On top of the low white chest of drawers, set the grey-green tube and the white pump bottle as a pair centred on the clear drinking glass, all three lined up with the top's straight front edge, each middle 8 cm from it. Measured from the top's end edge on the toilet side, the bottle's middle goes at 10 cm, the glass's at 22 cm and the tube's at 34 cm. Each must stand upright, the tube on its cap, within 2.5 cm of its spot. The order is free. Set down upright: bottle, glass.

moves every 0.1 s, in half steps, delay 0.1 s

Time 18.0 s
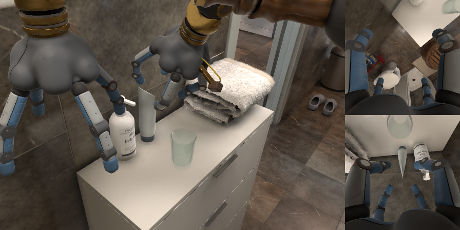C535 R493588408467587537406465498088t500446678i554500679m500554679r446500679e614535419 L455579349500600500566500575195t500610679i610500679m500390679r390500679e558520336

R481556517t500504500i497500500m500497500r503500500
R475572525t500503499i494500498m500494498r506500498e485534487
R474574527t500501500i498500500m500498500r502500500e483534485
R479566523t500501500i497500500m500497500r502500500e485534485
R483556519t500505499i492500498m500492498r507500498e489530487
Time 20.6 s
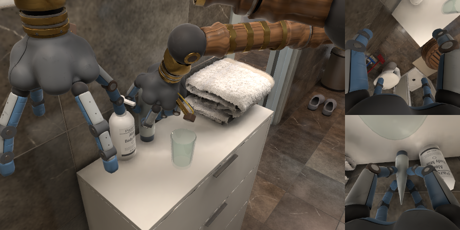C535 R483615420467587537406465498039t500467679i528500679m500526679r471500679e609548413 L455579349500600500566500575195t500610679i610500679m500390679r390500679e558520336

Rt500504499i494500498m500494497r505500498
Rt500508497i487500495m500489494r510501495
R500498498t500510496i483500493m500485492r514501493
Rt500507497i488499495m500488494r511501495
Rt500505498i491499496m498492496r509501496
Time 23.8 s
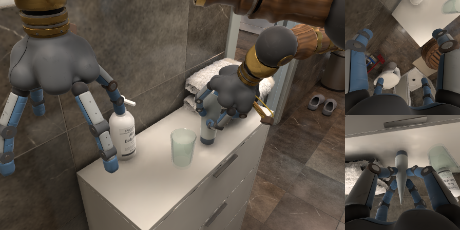C535 R528614417467587537406465499033t500469678i526501678m501522678r473499678e649551425 L455579349500600500566500575195t500610679i610500679m500390679r390500679e558520336

Ri486495493m495490495r514505494
hold
hold
R500500498500498500500t500504499i493498497m497495498r507503497 L504498504502504502500t500494500i494500500m500506500r506500500
Rt500501500i500501500m500499500r500500499 L509500515502508506500t500489500i489500500m500511500r511500500
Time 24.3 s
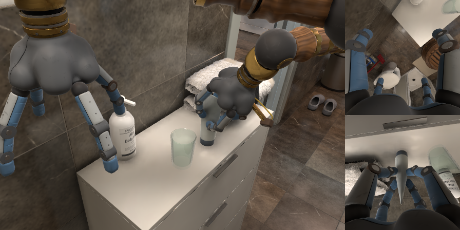C535 R528615416467587537406465499033t500469678i526501678m501522678r473499678e649552425 L455579349500600500566500575195t500609679i610500679m500390679r390500679e558520336

Rt500499500i501500500m500501500r499500500 L515500527504514508500t500489500i488500500m500512500r512500500
Rt500498500i502499500m500501500r498500500 L516502537503518510500t500491500i489500500m500511500r511500500
Rt500497500i502499500m499502500r498500500 L518502543505522514500t500494500i489500500m500511500r511500500
R502496496t500497500i503499500m499503500r497500500 L521502547505524516500t500495500i489500500m500511500r511500500e544512508
R507482490t500491500i511499500m499515500r489501500 L523502549505524516500t500495500i489500500m500511500r511500500e542508506
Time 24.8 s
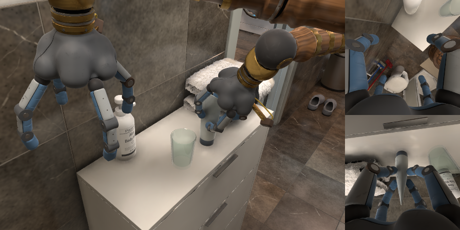C535 R528616416467587537406465498039t500466678i528501679m501525679r470498678e650552425 L459580359490599504577505563165t500594679i591500679m500409679r409500679e566522338

R513464485t500486500i516499500m499521499r485501500 L523502549505524514500t500493500i489500500m500511500r511500500
R522444473t500490500m500517500e506474506 L521502547505524514500t500492500i489500500m500511500r511500500
R528424466500502500500t500496500e506462508 L519502547507524516500t500491500i489500500m500511500r512500500
R530414462r497501501e504462508 L519504547507524516500t500491500i488500500m500512500r512500500
R534412460e506460508 L521504549505526516500t500491500i488500500m500512500r512500500
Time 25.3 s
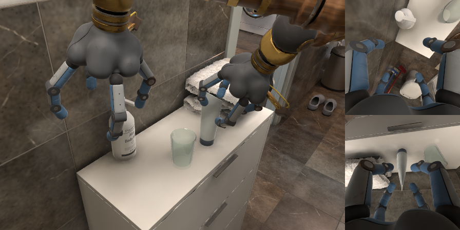C535 R534602410467587537407464499071t500454678i544500679m500545678r456499678e652546427 L464581374478597513589514544136t500582679i574500679m500426679r426500679e579525339

R538416466i501500500e512458509 L517502551505526516500t500491500i488500500m500512500r512500500
R541426474e518464507 L515502551507524514500t500491500i489500500m500511500r511500500
R541448486e526476505 L513504551507524514500t500490500i495500500m500505500r505500500
R534468496 L511502551507524516500t500488500i496500500m500504500r504500500
R518484501 L509500547505522514500t500493500i499500500m500501500r501500500
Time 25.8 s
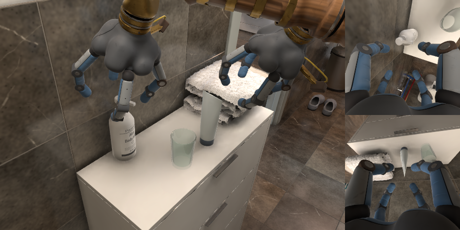C535 R544583404467587537407464499071t500454678i545500679m500545678r455500679e656536429 L468582389469592524594526523107t500567679i559500679m500440679r441500679e588530339

R506494498 L508500540505520512500t500494498i487500497m500513497r513500497
L504500532504514508500t500497500i499500500m500501500r501500500
L505500526t500495499i495500499m500505499r505500499
L503498512502502502500t500498501i505500501m500495501r495500501
hold
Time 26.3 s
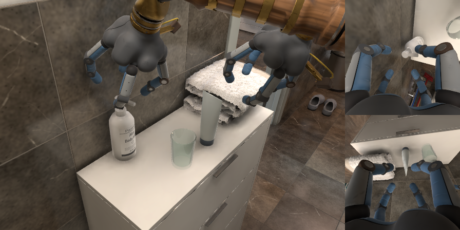C535 R546582405467587537406465499071t500454678i545500679m500545678r455500679e658535429 L470582400465589530594533512091t500557678i553500678m500447678r447500678e590534338

L500498496502500500500
hold
hold
L500498498
L500496496
hold
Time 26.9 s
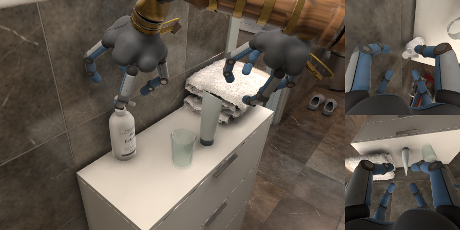C535 R546582405467587537406465499071t500454678i545500679m500545678r455500679e658535429 L470582400465588531594533512095t500557679i557500679m500443679r443500679e590534338

hold
hold
L498518498
L496542500
L496570500e492534496
L498588500e492544494
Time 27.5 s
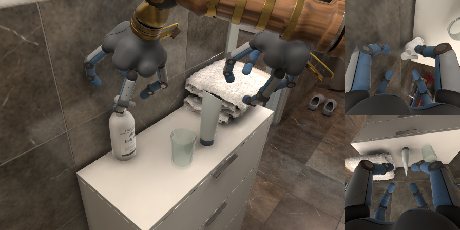C535 R546582405467587537406465499071t500454678i545500679m500545678r455500679e658535429 L469586400465588531594533512095t500557679i557500679m500443679r443500679e590537338

L500590498e494548492
L500582496
L502566496
L502554496
L500540498
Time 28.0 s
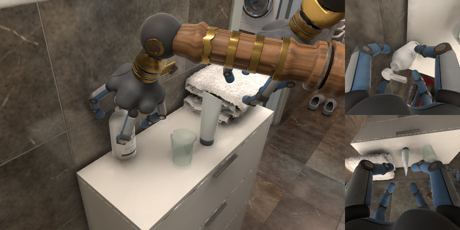C535 R546582405467587537406465499071t500454678i545500679m500545678r455500679e658535429 L469609401465588531594533512095t500557679i557500679m500443679r443500679e589548336

L500530496
L500514496
hold
hold
L500496498500498500500t500496500i497500500m500503500r502500500
